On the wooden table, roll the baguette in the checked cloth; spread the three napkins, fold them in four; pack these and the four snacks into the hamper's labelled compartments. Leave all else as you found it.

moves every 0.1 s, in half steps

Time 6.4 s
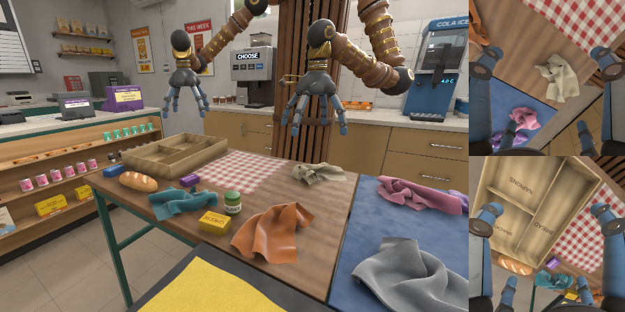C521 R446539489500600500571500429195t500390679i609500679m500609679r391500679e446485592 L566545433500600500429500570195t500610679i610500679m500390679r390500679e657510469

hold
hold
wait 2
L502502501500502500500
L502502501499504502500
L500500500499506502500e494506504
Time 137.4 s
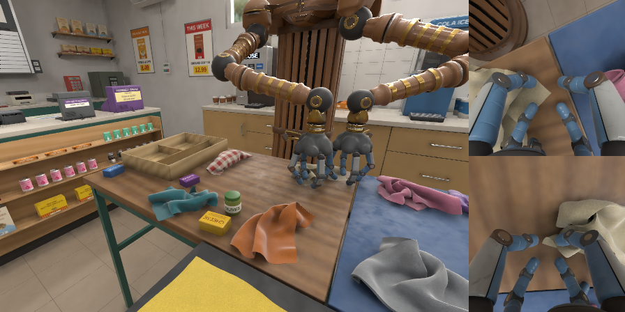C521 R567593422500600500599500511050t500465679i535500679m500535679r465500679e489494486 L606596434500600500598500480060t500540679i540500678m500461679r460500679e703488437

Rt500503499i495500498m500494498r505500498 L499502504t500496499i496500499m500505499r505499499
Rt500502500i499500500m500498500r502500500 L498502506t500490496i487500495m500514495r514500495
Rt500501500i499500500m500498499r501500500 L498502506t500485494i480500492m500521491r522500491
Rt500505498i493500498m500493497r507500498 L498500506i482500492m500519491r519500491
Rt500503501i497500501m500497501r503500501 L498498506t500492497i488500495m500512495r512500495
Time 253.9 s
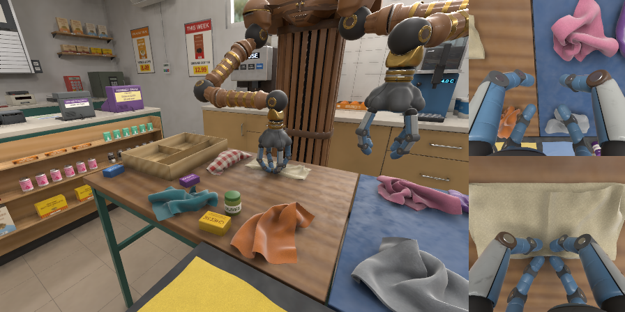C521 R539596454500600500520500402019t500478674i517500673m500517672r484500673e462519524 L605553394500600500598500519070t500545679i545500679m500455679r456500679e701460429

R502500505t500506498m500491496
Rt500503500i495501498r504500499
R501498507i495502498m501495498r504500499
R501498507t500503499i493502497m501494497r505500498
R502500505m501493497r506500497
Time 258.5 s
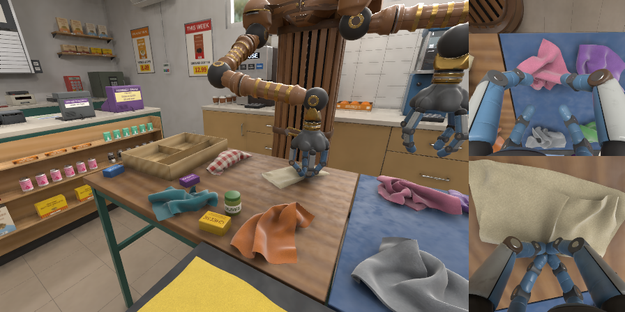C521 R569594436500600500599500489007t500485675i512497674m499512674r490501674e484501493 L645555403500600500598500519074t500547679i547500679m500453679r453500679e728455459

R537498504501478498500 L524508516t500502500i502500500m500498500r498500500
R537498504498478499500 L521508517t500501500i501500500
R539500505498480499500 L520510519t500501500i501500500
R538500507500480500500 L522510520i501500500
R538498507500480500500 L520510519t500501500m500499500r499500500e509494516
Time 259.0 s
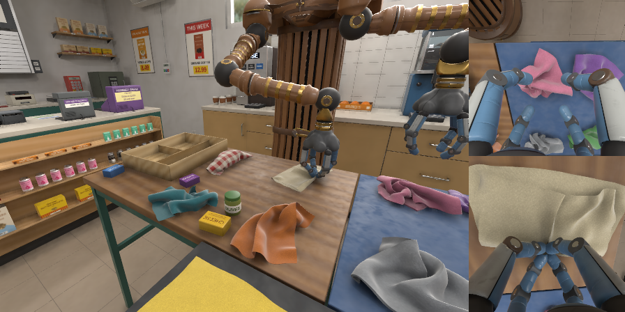C521 R580594436500600501600500509007t500485675i512497674m499512674r490501674e492500488 L652559407500600500598500519078t500549679i549500679m500451679r451500679e731456466

R536498506498482499500 L517508516i501500500e505482509
R528498505498486499500 L514506514e501482503
R517498505500490500500 L509504510e499480497
R509498504500494500500 L506500507e495478491
hold
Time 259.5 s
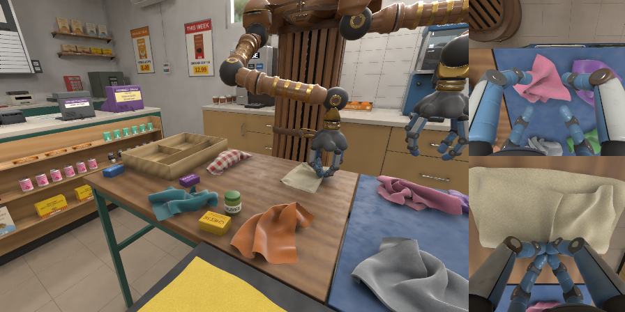C521 R586594437500600500598500520007t500485675i512497674m499512674r490501674e497499486 L655560409500600500598500519079t500549679i549500679m500451679r451500679e732450467

hold
hold
R505498504
R509498504
R518498503
R527500502
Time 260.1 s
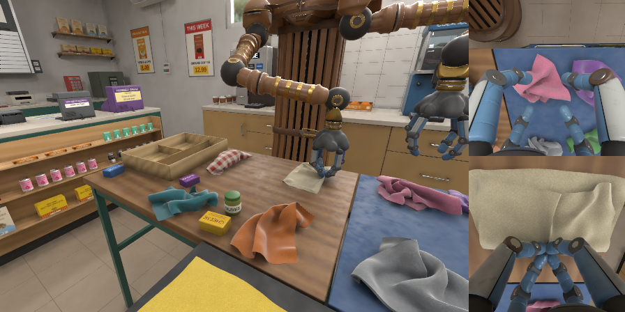C521 R588594437500600500598500520007t500485675i512497674m499512674r490501674e499499485 L655560409500600500598500519079t500549679i549500679m500451679r451500679e732450467

R533500503
R537498500e537496489
R536498495e539494488
R535498493e540498490
R533500492e540500492
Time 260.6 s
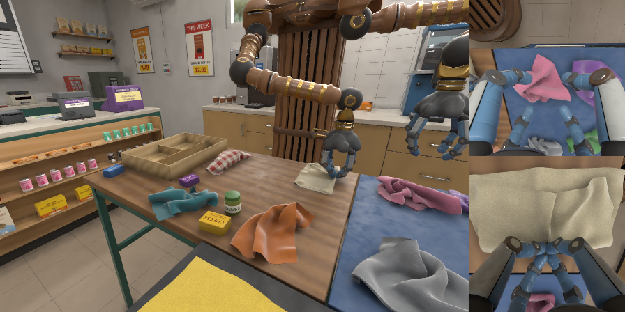C521 R598594435500600500598500520007t500485675i512497674m499512674r490501674e508499482 L655560409500600500598500519079t500549679i549500679m500451679r451500679e732450467

R533500492e540498492
R532500491
R528498490
R518500492
R510500497
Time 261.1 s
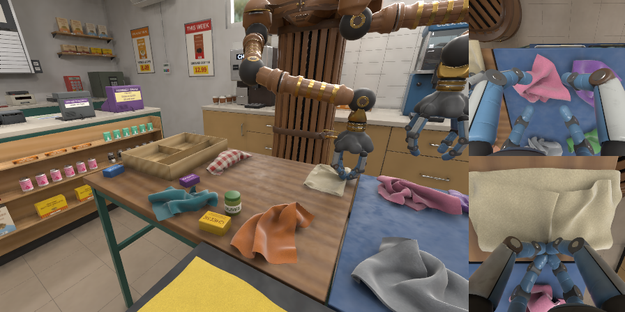C521 R606595432499600500598500520007t500485675i512497674m499512674r490501674e517498481 L655560409500600500598500519079t500549679i549500679m500451679r451500679e732450467

R503498499
hold
hold
R500498504
hold
R499500502
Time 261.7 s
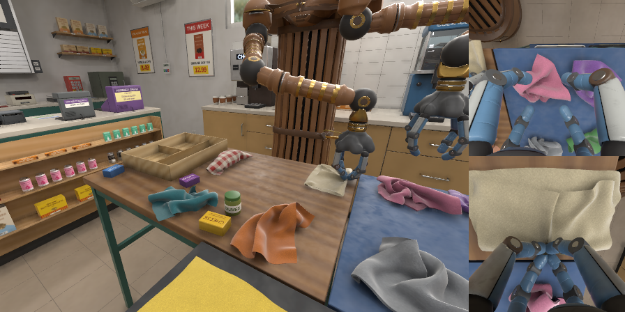C521 R607595432500600500598500520007t500485675i512497674m499512674r490501674e518498481 L655560409500600500598500519079t500549679i549500679m500451679r451500679e732450467

R499502502
R499504504
R499504504i487503493m501487492
Rt500504498i492503496m501492496r507499497
R499500504t500497501i503503501m501503501r495499502
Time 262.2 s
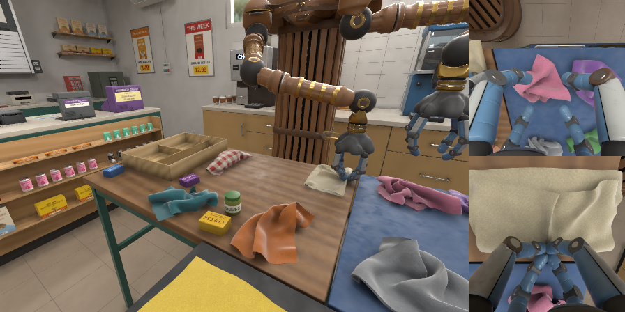C521 R607596432500600500598500520007t500485675i512498675m499512675r490501674e518499481 L655560409500600500598500519079t500549679i549500679m500451679r451500679e732450467

R496500505t500491503i512502504m501512504r486499505
Rt500492503i511502504m501511504
R497498503t500490502i513501503m501513503r486500503
R496498505t500495501i506500501m500505501r495500501
Rt500491501i510501501m500507500r494500500
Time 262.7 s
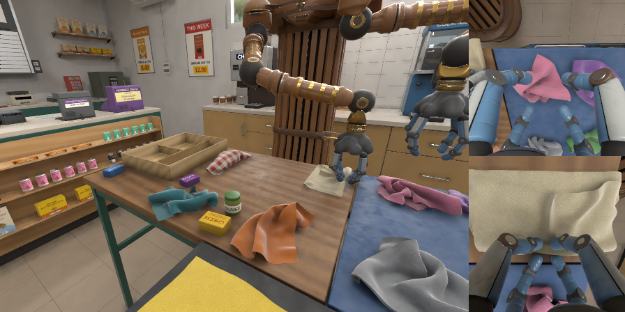C521 R606596432500600500598500520031t500475678i525500678m500526679r474500679e517499481 L655560409500600500598500519079t500549679i549500679m500451679r451500679e732450467

R496500505t500494501m500503500r497500500
Rt500490501i511500501m500506500r494500500
R496500505i508500501r496500500
R496500505t500490501i510500501m500506500r494500500
Rt500491501i509501501
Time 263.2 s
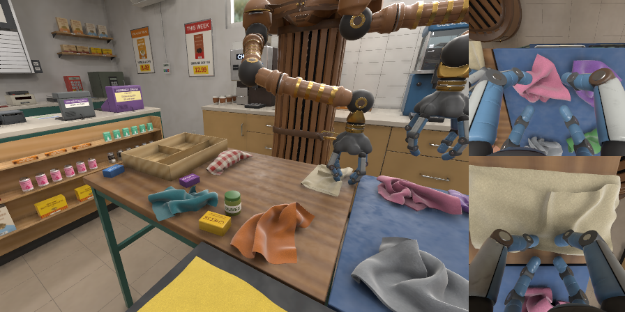C521 R605596433500600500598500520047t500465678i534499678m500532679r468500678e516499481 L655560409500600500598500519079t500549679i549500679m500451679r451500679e732450467

R496500505t500491501i510501501m500505500r495500500
Rt500491501i510501501m500505500r495500500
R496500505t500492500i509501501m500505500r495500500
Rt500491500i510501501m500506500r494500500
R496500505
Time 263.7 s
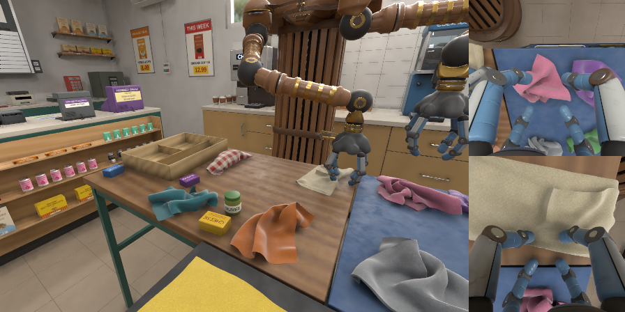C521 R604596433500600500598500520066t500454678i544500678m500540679r460500678e515500481 L655560409500600500598500519079t500549679i549500679m500451679r451500679e732450467

Rt500494501i509501501m500505500r495500500
R498500506i503501501m500498500r502500500
R497500507t500507498i490500498m500489497r511500497
Rt500515496i480500494m500480493r520500493
Rt500517494i477499492m500479491r520500491
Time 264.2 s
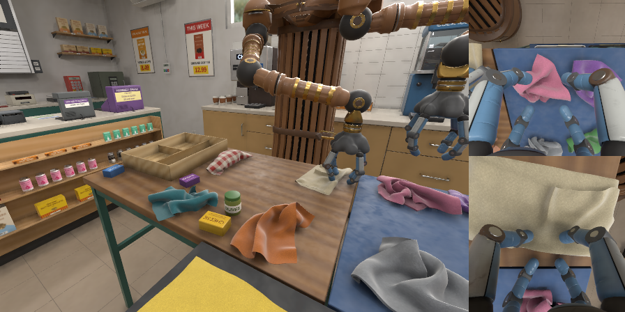C521 R604596434500600500598500520056t500457677i539500676m500533676r467500676e514500482 L655560409500600500598500519079t500549679i549500679m500451679r451500679e732450467

Rt500511497i486500495m500487495r513500495
Rt500492504i513500505m500519506r481500506
Rt500489505i518500507
Rm500520506
R499498502
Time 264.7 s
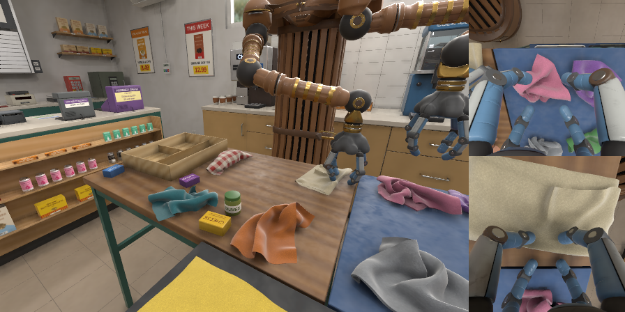C521 R604596434500600500598500520065t500457678i542500678m500542678r458500678e514500482 L655560409500600500598500519079t500549679i549500679m500451679r451500679e732450467

Rt500497501i504500501
hold
Rt500497501i504500501
hold
R499496504i503500501
R499488504t500497501
R499476504t500499500
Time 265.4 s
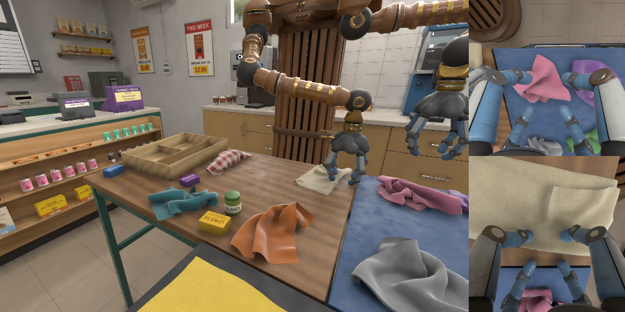C521 R604595434500600500598500520071t500454679i546500679m500544679r456500678e514499482 L655560409500600500598500519079t500549679i549500679m500451679r451500679e732450467

R500462506t500501500i499500500e495480491
R501452513497500501500t500501500i499500500m500501501r499500501e494472489
R504448523491502505500
R507446537487504510500t500499500i501500500m500502500r498500500
R511450554485504511500
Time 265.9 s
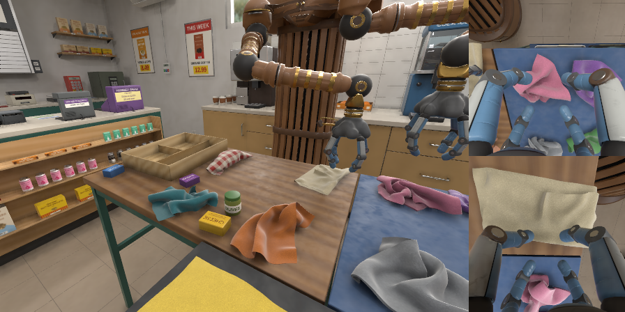C521 R604582438496600494598505518071t500454679i546500679m500545679r455500679e511493479 L655560409500600500598500519079t500549679i549500679m500451679r451500679e732450467

R512458561484506513500t500498500i502500500m500502500r498500500
R513472564484506513500m500502500e526482489
R513486564483506515500t500498500i502500500m500502500r498500500
R511494563480506518500
R511498563480506518500t500498500i502500500m500502500r498500500
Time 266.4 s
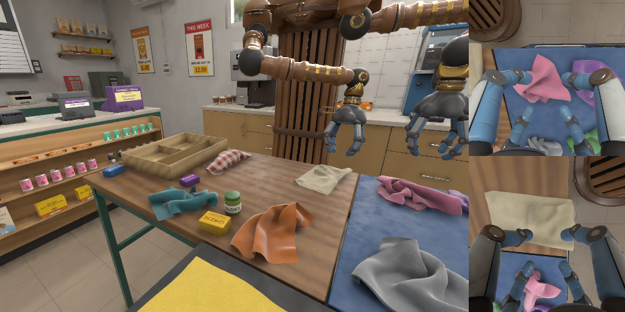C521 R607575454482596477597520510077t500452679i548500679m500548679r452500679e517490477 L655560409500600500598500519079t500549679i549500679m500451679r451500679e732450467

R511500558481508516500
R507502548484506513500
R504500532490504509500
R503500520496502505500
Re516494498
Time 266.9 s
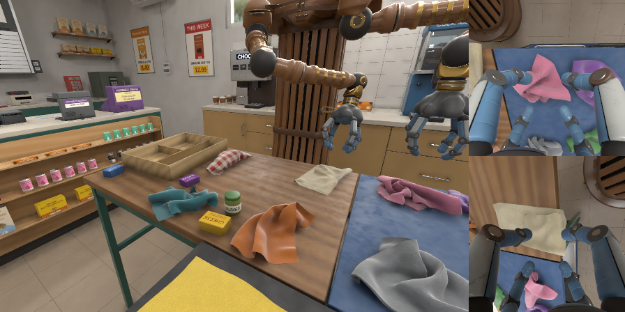C521 R609575465472590467595531502079t500450679i549500679m500549679r451500679e527491477 L655560409500600500598500519079t500549679i549500679m500451679r451500679e732450467

hold
hold
R499498504500500500500
R499502504t500499500i501500500m500501500r498500500
R500508504497498501500
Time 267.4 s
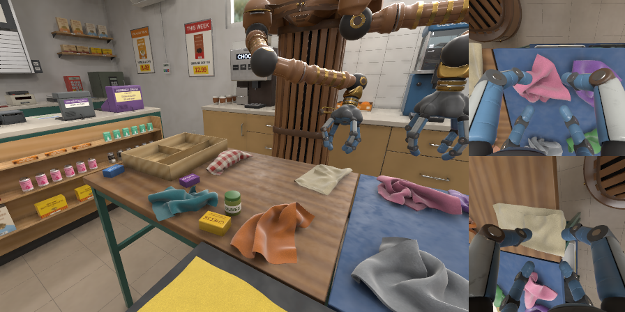C521 R609576465471590467595531502080t500450679i550500679m500550679r450500679e528490477 L655560409500600500598500519079t500549679i549500679m500451679r451500679e732450467

R502520505495496502500t500498500i503500500m500503500r497500500
R502534505491496505500
R501544507491494507500t500496500i504500500m500504500r496500500
R501550507488492508500
R502552505488492508500
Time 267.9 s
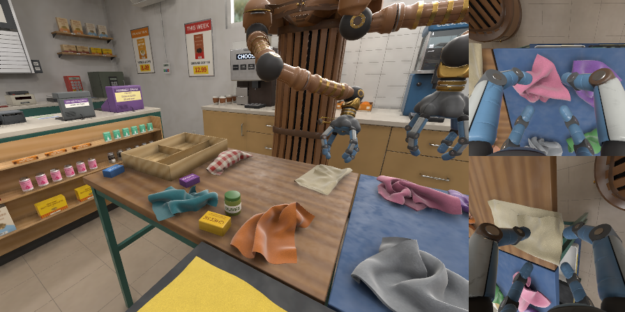C521 R610588466468585458593538505089t500446679i554500679m500554679r446500679e534495478 L655560409500600500598500519079t500549679i549500679m500451679r451500679e732450467

R501548503491494507500e531516508
R499542502494496504500e523514507
R497538501495498502500e518516509
R496534499495498502500
R494524493
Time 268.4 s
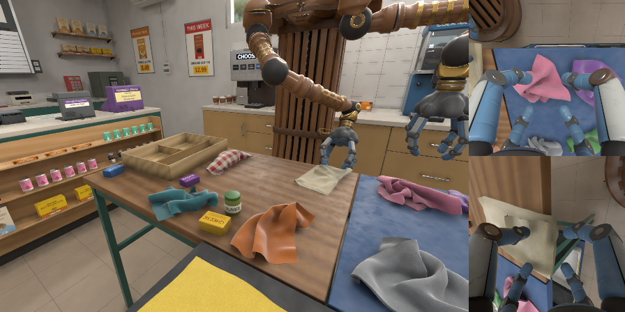C521 R609599464466581452591542505089t500445679i554500679m500554679r445500679e540499481 L655560409500600500598500519079t500549679i549500679m500451679r451500679e732450467

R489514489
R488506487
R489500485
R489498485
R490498487
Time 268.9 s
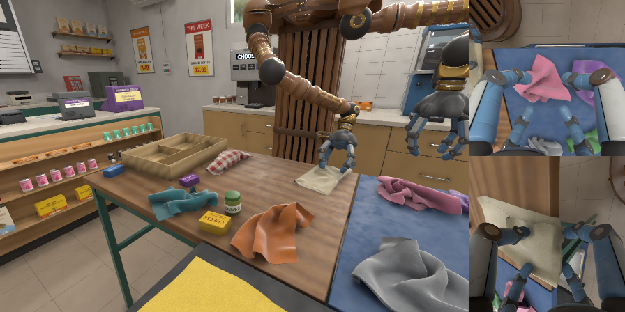C521 R606600460466581452591542505089t500445679i554500679m500554679r445500679e537500481 L655560409500600500598500519079t500549679i549500679m500451679r451500679e732450467

R492498493
hold
hold
R499498502
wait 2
R496494499506500496500t500502500i498500500m500498500r502500500
R495490496512500492500t500504499i496500499m500495499r504500499
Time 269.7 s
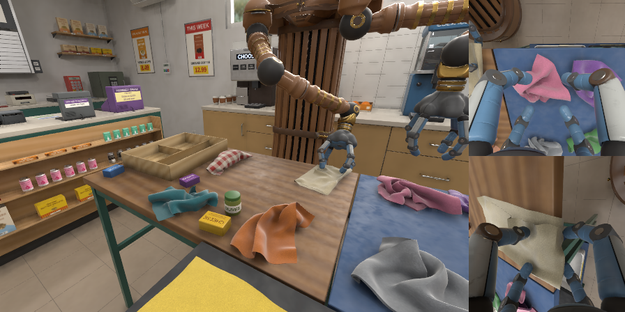C521 R605600459467582454591540506089t500446679i554500679m500554679r446500679e535499480 L655560409500600500598500519079t500549679i549500679m500451679r451500679e732450467

R495488496516500487500t500509498i488500497m500488497r511500497e464486492
R496490499519500486500t500505500i495500500m499499500r504500500
R496490499518500488500t500500501i501500500m499500500r499500500
R498490499515500489500t500502500i497500500m499494499r503500500
R499490502513500490500t500505498i492500498m500490497r508500498
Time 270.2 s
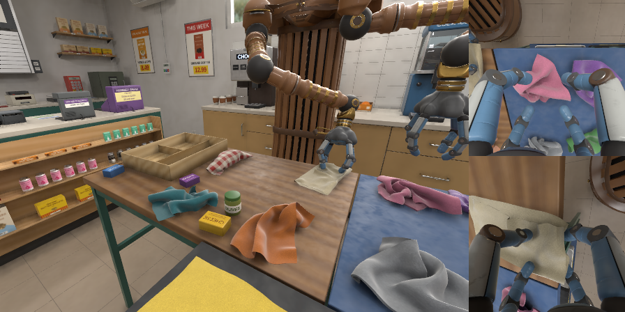C521 R605598458477592467595528512078t500452679i548500678m500550678r451500678e524497479 L655560409500600500598500519079t500549679i549500679m500451679r451500679e732450467

R499490502512500492500t500507498i491500498m500489498r509500498
R497492501511500494500r506500499
R497494501511500494500t500504499i495500499m499494499r505500499
R497496501509502493500t500504499i494500499m499493498r505500499
R497496501507502494500t500502500i498500500m499497499r502500500
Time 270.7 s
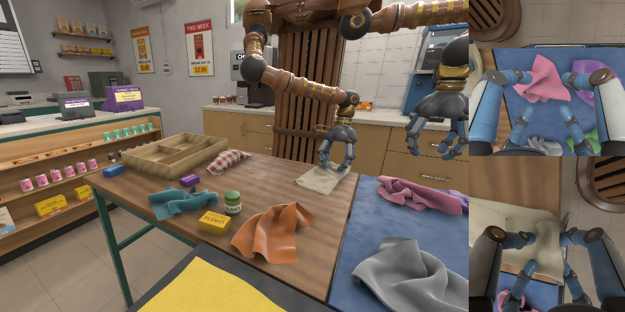C521 R605596458483596477597520514061t500460676i538500676m501540677r462500676e518497480 L655560409500600500598500519079t500549679i549500679m500451679r451500679e732450467

R499494502506500496500t500502500i498500500m499495499r502500500
R499494502503500497500t500502500i497500499m499494499r503500500
R501494503501500498500t500504500i495500499m499493499r505500499
Rt500504500i494500499m499492498r506500499
R499496504500500500500t500505499i493500498m499491497r506500498
